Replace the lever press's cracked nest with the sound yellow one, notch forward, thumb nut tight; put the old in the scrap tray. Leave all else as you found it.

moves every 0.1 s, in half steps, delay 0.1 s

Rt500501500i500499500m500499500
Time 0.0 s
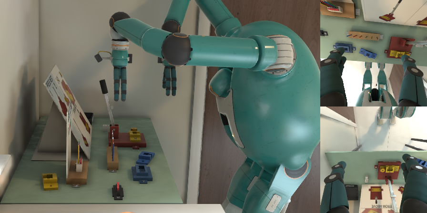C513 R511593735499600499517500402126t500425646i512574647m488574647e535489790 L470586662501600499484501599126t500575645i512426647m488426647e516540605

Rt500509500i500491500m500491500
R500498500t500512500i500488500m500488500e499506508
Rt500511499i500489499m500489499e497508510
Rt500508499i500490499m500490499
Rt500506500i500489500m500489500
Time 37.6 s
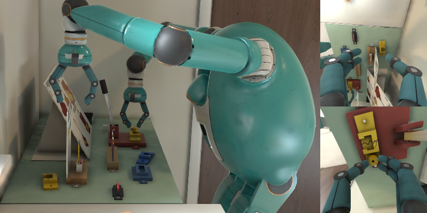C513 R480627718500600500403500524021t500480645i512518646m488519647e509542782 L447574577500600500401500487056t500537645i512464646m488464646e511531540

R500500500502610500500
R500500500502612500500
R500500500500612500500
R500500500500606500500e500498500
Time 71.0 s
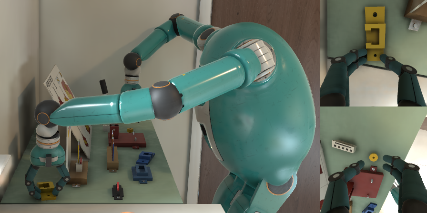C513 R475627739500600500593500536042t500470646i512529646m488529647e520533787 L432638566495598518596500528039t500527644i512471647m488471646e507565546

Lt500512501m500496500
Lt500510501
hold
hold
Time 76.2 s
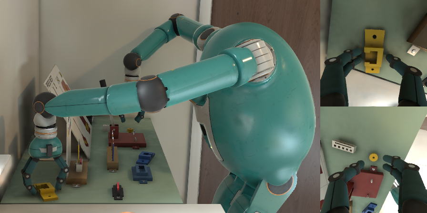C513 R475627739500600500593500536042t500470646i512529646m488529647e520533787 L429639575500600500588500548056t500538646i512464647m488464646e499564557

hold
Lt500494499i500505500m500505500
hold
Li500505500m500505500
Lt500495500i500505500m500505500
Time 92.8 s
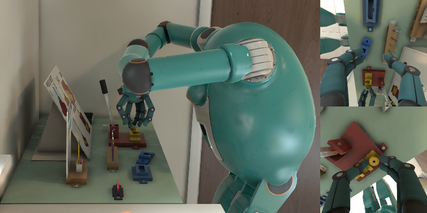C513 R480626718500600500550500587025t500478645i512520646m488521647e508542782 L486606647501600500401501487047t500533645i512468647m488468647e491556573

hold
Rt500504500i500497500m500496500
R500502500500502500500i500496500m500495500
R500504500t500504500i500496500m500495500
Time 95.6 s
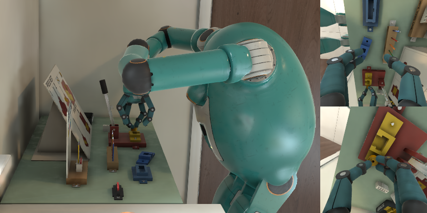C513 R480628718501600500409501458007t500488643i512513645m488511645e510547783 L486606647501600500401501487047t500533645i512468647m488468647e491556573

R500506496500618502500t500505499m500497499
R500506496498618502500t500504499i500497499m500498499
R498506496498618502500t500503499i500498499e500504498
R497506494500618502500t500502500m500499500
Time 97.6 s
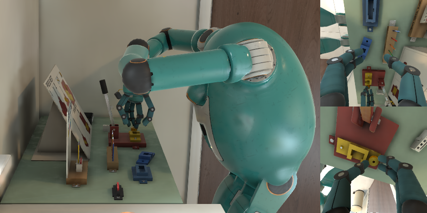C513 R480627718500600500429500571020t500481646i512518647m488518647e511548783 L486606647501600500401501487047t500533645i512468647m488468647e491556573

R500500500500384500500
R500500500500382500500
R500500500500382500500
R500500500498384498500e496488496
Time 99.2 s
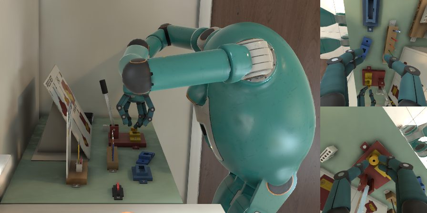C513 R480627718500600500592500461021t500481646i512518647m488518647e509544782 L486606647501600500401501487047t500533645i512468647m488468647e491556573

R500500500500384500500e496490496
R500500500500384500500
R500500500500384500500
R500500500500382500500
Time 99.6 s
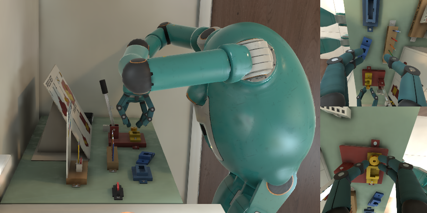C513 R480627718500600501589500546021t500481646i512518647m488518647e508543782 L486606647501600500401501487047t500533645i512468647m488468647e491556573

R500500500498390500500
R500500500500432498500
hold
R500500500500496500500
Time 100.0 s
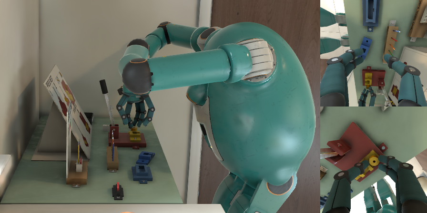C513 R480627718500600501553499585021t500481646i512518647m488518647e508543782 L486606647501600500401501487047t500533645i512468647m488468647e491556573

hold
hold
R500504500500504500500t500505500i500496500m500495500
R500508500500506500500i500495500
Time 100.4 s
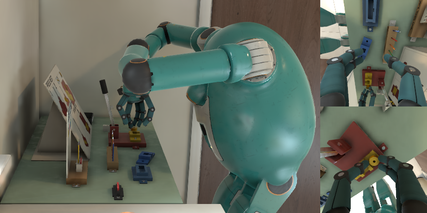C513 R480627718500600500554500584019t500481646i512518647m488517647e508543782 L486606647501600500401501487047t500533645i512468647m488468647e491556573

R500508500500510500500t500506500i500495500m500494500
R500506500500522500500t500506500i500495500m500494500
R500506500500560500500t500500499i500495500m500499500
R500506500500598500500t500499499i500494499
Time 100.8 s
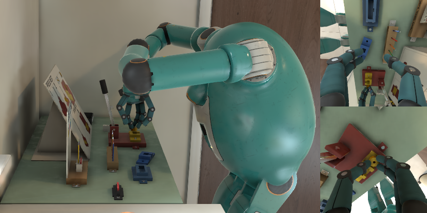C513 R480628718500600500572500570011t500486646i512513647m488514648e508543782 L486606647501600500401501487047t500533645i512468647m488468647e491556573

R500506500500614500500i500493499e498504498
R500504498500618500500
R498504498500618500500i500498499m500498499
R498504498500618500500t500504498i500496498m500495498
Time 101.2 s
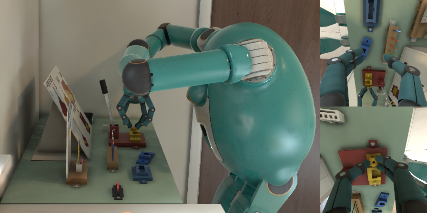C513 R480628718500600500600500491012t500484645i512511647m488514647e509544782 L486606647501600500401501487047t500533645i512468647m488468647e490556573

R498504496500618502500t500506498i500495498
R498504496502618502500m500495498
R496504498500618500500t500505499i500494498m500495499
R496504498500618500500t500505498i500493497m500495498e500502500
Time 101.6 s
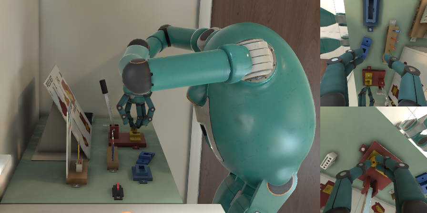C513 R480628718501600500556500417007t500488644i512511647m488512646e509546783 L486606647501600500401501487047t500533645i512468647m488468647e490556573

R496504498500620502500t500505498m500494498
R496504498500618502500t500505498i500492497
R496504500500618500500t500506498i500492497m500493498
R496504500500618500500t500507497i500491496m500493497
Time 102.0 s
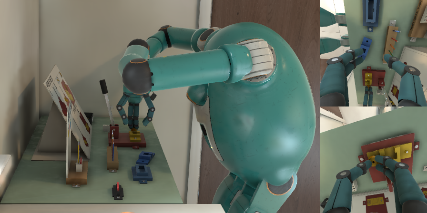C513 R480628718501600500472500404007t500487644i512511647m488512646e509547783 L486606647501600500401501487047t500533645i512468647m488468647e491556573

R496504500500620502500
R498504500500618502500
R498504500500618500500e500504498
R498504500500618500500
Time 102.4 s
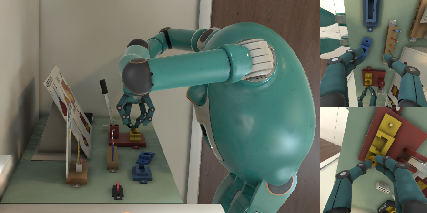C513 R480628718500600500408500461007t500487644i512510646m488511646e510548783 L486606647501600500401501487047t500533645i512468647m488468647e491556573

R498504500500620500500
R500504500500618502500
R500504500502618502500
R500504498500618500500
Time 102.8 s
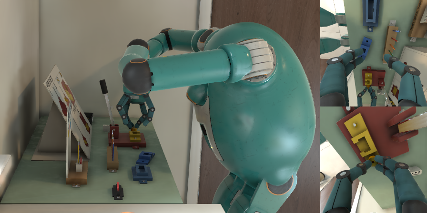C513 R480628718500600500412500547007t500487644i512510646m488511646e511550783 L486606647501600500401501487047t500533645i512468647m488468647e491556573

R500504498500618500500e500506500
R500504498500618502500
R500504496502620502500
R498504496500610500500
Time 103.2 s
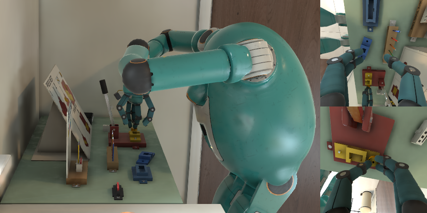C513 R480628718500600500480499598007t500487644i512511646m488512646e511551784 L486606647501600500401501487047t500533645i512468647m488468647e491556573

R498504496500568500500
R498504496500524500500
hold
hold
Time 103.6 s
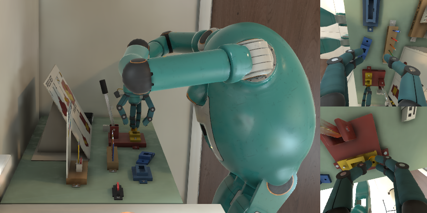C513 R480628718500600501510499599007t500488644i512511646m488512646e511552784 L486606647501600500401501487047t500533645i512468647m488468647e491556573

R498498498498494502500t500506498i500492497m500494498
R498492498498482502500t500501500i500498499m500499499
R498492496500444500500t500495501i500505500m500505500
R498494496500404500500t500493501i500508500m500506500
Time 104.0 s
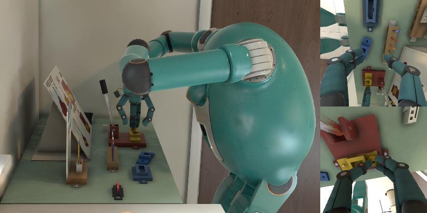C513 R480627718499600500490500599007t500487644i512511646m488513646e511551784 L486606647501600500401501487047t500533645i512468647m488468647e491556573

R500500500500386498500t500493502m500506501e496486498
R500500502498382500500t500496501
R500500500498384500500
R502502500500382500500
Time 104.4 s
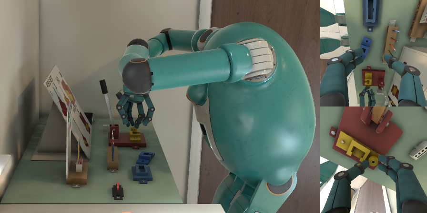C513 R480627718500600500418500557021t500481645i512518646m488518646e511549783 L486606647501600500401501487047t500533645i512468647m488468647e491556573

R500500500500382500500
R500500500500382500500
R500500500500382498500
R500500500500384498500
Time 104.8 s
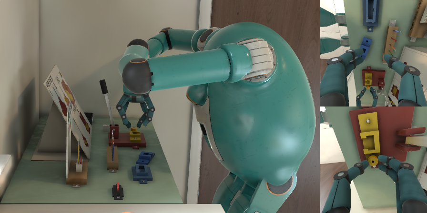C513 R480627718500600500404500472021t500480645i512519646m488518647e510548783 L486606647501600500401501487047t500533645i512468647m488468647e491556573

R500500500498382500500e496488496
R500500500498382500500
R500500502500384500500
R500500500500384500500
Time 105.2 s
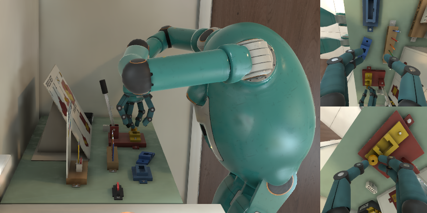C513 R480627718500600500461500408021t500480645i512519646m488518647e510546783 L486606647501600500401501487047t500533645i512468647m488468647e491556573

R500500500500382500500
R500500500500382498500
R500500500500382498500
R500500500498384500500e495490494
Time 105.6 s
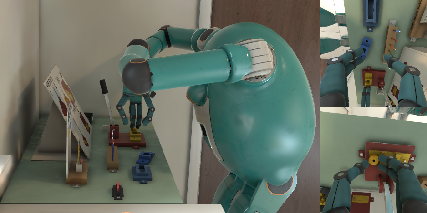C513 R480627718501600500547500412021t500480645i512519646m488518647e509546783 L486606647501600500401501487047t500533645i512468647m488468647e491556573

R500500500498384500500
R500500500500382500500
R500502500500382500500
R500500500500382500500
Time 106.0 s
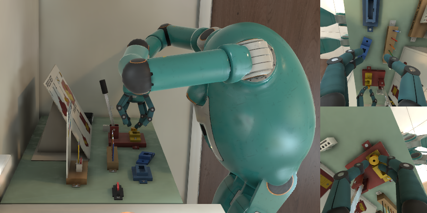C513 R480627718500600500598500480021t500480645i512519646m488518647e509544782 L486606647501600500401501487047t500533645i512468647m488468647e491556573

R500500500500382500500
R500500500498384500500
R500500500498382500500
R500500500500390500500e498488500
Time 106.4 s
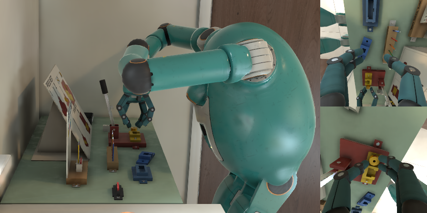C513 R480627718500600500577500563021t500480645i512519646m488518647e509544782 L486606647501600500401501487047t500533645i512468647m488468647e491556573

R500500500500432500500
R500500500500476500500
hold
hold
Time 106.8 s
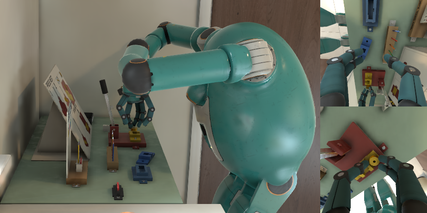C513 R480627718499600500554500584021t500480645i512519646m488518647e508543782 L486606647501600500401501487047t500533645i512468647m488468647e491556573

R500502500500502500500t500504500i500496500m500496500
R500506500500506500500t500505500i500495500m500495500
R500508500500512500500t500505500i500495500m500495500
R500508500500522500500t500505500i500495500m500495500
R500504500500558500500t500499500i500495500m500495500
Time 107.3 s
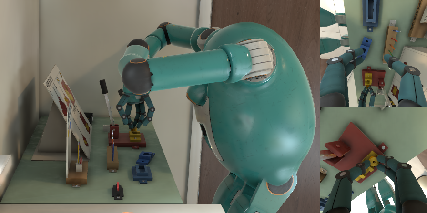C513 R480628718500600500560500580012t500485646i512514647m488514647e508543782 L486606647501600500401501487047t500533645i512468647m488468647e491556573

R500504500500596500500t500499500i500501500m500494500
R498506500502614500500i500501500m500494500
R498504498502618500500m500493499
R498504500500618500500m500492499
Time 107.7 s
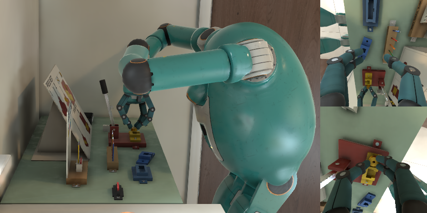C513 R480628718500600501597500523012t500484646i512514647m488513648e508545782 L486606647501600500401501487047t500533645i512468647m488468647e491556573

R498504500500620502500m500495499
R498504500502620502500t500505499i500496499m500495498e500504502
R498504500502618500500t500509497i500493498m500491496
R498504500500618500500t500512495i500491497m500489495
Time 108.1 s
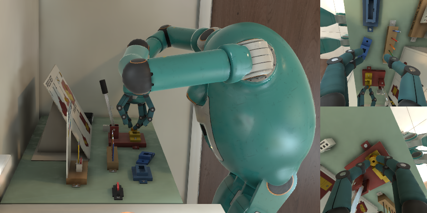C513 R480628718500600500579500439010t500485646i512513647m488511648e509546782 L486606647501600500401501487047t500533645i512468647m488468647e491556573

R498504502500620500500
R498504502500618500500
R500504502502618500500
R500504500502618500500e500504500
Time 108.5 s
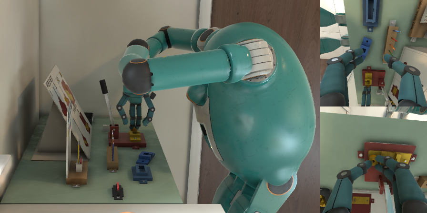C513 R480628718500600500503500400006t500488644i512512647m488510647e510548783 L486606647501600500401501487047t500533645i512468647m488468647e491556573

R500504500500618500500
R500504500500618500500
R502504500500618500500
R502504498500618500500
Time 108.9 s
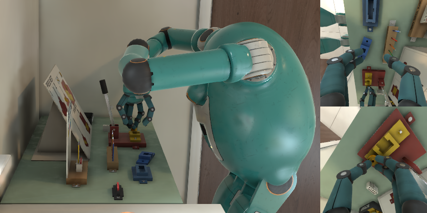C513 R480628718500600500424500435006t500487645i512512646m488509647e510549783 L486606647501600500401501487047t500533645i512468647m488468647e491556573

R502504498500618500500
R502504496500616500500e500506500
R500504496500618500500
R500504496500618502500
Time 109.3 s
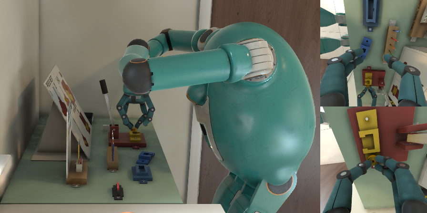C513 R480628718500600500401500517006t500487645i512512646m488509647e511550784 L486606647501600500401501487047t500533645i512468647m488468647e491556573

R499504494500616502500
R497504494500616502500
R497504494500618502500
R495504494500620502500e498508498
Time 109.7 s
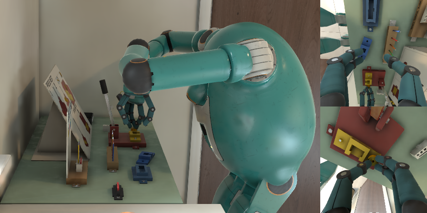C513 R480628718500600501450499587006t500487644i512512646m488509647e512552784 L487606647501600500401501487047t500533645i512468647m488468647e491556573

R495504494500610502500
R494504497498570502500
R494504497
hold
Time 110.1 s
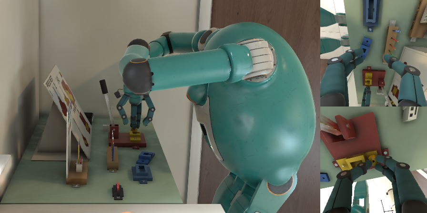C513 R481628718500600500511500599006t500488644i512512647m488510647e512553784 L487606647501600500401501487047t500533645i512468647m488468647e491556573

R494504497500502500500
hold
hold
R494498497498494502500t500508497
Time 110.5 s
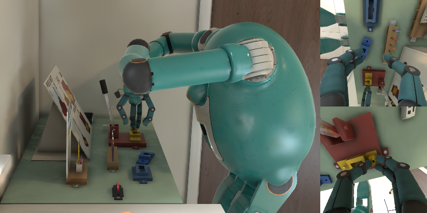C513 R481628718500600501513499599006t500488644i512512647m488510647e512553784 L486606647501600500401501487047t500533645i512468647m488468647e491556573

R494494497498480502500t500505498i500495498m500495497
R494492497498442502500t500498500i500501499m500503499
R494494497498404502500t500493501i500506500m500508499
R496496498498386500500t500492501i500506500m500508499
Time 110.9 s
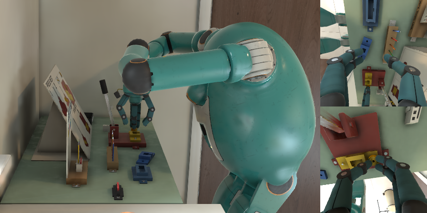C513 R480627718500600500482500598008t500487644i512513646m488513647e511552784 L486606647501600500401501487047t500533645i512468647m488468647e491555573

R500500500500382498500m500506500
R500500500500382500500m500503500
R500500500498382500500e496486498
R500500500498382500500
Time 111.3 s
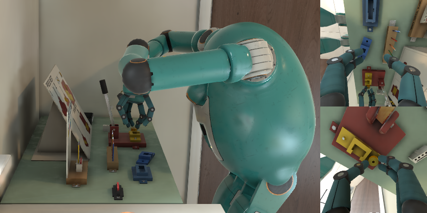C513 R480627718500600500412500548021t500480645i512518647m488519646e511550783 L486606647501600500401501487047t500533645i512468647m488468647e491556573

R498500500500382500500
R498498500500380500500
R500500500500382500500
R500500500500382500500
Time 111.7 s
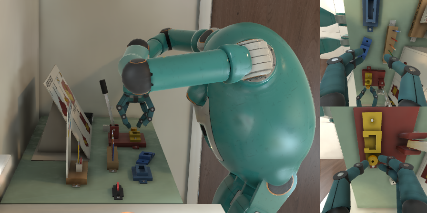C513 R480627718500600500408500462022t500480645i512519647m488519646e510549783 L486606647501600500401501487047t500533645i512468647m488468647e490556573

R500500500500382498500
R500500500500382498500e496488498
R500500500498382500500
R500500500498382500500
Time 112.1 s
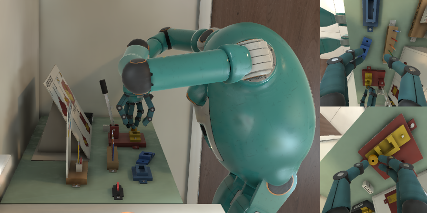C513 R480627718500600500471500404022t500480645i512519647m488519646e510547783 L486606647501600500401501487047t500533645i512468647m488468647e491555573

R502502500500382498500
R500500500500384500500
R500500500500384500500
R500500500500382500500
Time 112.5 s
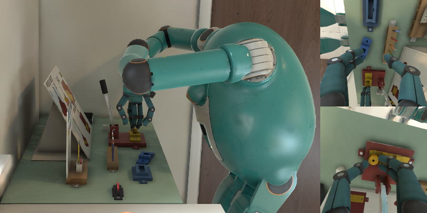C513 R480627718500600500556500417022t500480645i512519647m488519646e509546783 L486606647501600500401501487047t500533645i512468647m488468647e491556573

R500500500500382500500
R500500500500382500500e496488498
R500500500498384498500
R500500500500382498500
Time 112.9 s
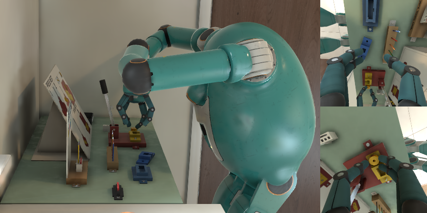C513 R480627718500600501600500492022t500480645i512519647m488519646e509545782 L486606647501600500401501487047t500533645i512468647m488468647e491556573

R500500500500382500500
R500500500498384500500
R500500500498392500500
R500500500500432500500
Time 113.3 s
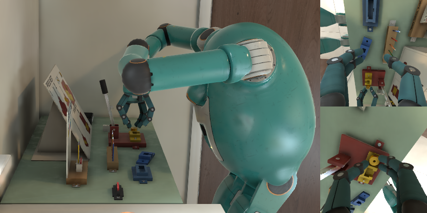C513 R480627718500600500570500572022t500480645i512519647m488519646e509544782 L486606647501600500401501487047t500533645i512468647m488468647e491556573

R500500500500476500500
hold
hold
R500504502500502500500t500503500i500496500m500497500
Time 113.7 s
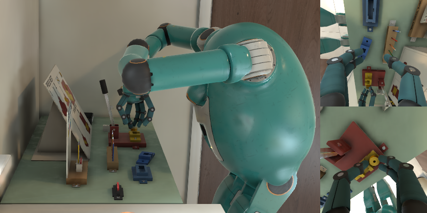C513 R480627718500600500554500584022t500480645i512519647m488519646e509544782 L486606647501600500401501487047t500533645i512468647m488468647e491556573

R502506502500506500500t500504500i500495500m500496500
R502508502500512500500t500504500i500495500
R500506500500522500500t500504500i500495500m500496500
R500504500500558500500t500499500i500495500m500496500
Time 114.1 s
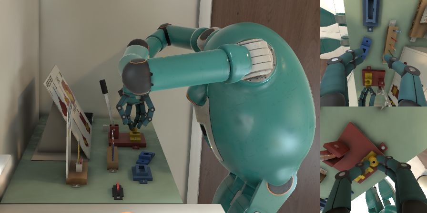C513 R480628718500600500562500579013t500484645i512514647m488515646e509545782 L486606647501600500401501487047t500533645i512468647m488468647e491556573

R500504500502596500500i500500499m500496500
R500504500502614500500t500503499i500498499m500499499e498502500
R500502500500618500500t500507498i500497499m500498499
R500502500500620500500
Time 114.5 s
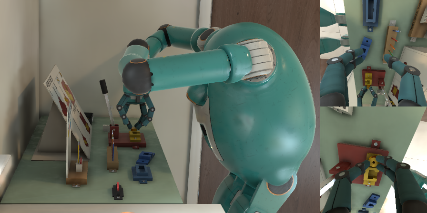C513 R480628718500600500599500512011t500485645i512513646m488514646e509545782 L486606647501600500401501487047t500533645i512468647m488468647e491556573

R500504500502618500500i500496499m500497499
R500504500502618500500t500504499
R500504498500618500500t500504499i500495498m500496499
R500504498500618500500
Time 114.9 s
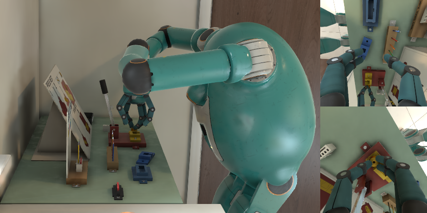C513 R480628718500600501572500431007t500489644i512512646m488514646e509547783 L486606647501600500401501487047t500533645i512468647m488468647e491556573

R498504498500618500500t500504498i500494497m500495498
R498504498500618500500e500502500
R498504500500618502500t500506498i500493497m500494498
R498504500500618502500
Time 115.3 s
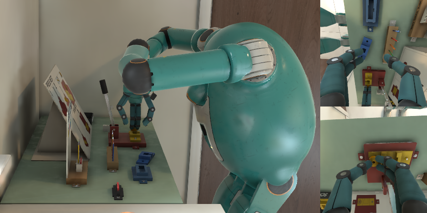C513 R480628718500600500493500400007t500488643i512512646m488513646e510548783 L486606647501600500401501487047t500533645i512468647m488468647e491556573

R498504500500620500500
R496504500500618500500
R496504500500618500500
R498504500500620502500
